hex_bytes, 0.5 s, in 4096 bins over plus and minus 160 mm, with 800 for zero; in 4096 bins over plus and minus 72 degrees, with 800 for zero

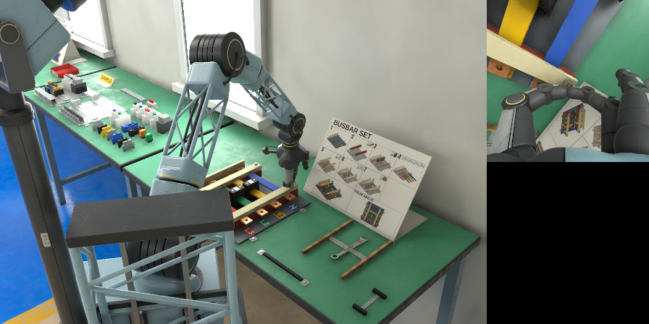R 143 987 1583, 6 98 20, 31 -21 93, 0, tips 0 -13 156, 30 95 177, 0 6 157, -30 94 176. Base. Camera 1066, -2 49 87, 100 4 0

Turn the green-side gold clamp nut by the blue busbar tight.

8018167F3801829744EF980077382880091575D8008C383C800953738800800800
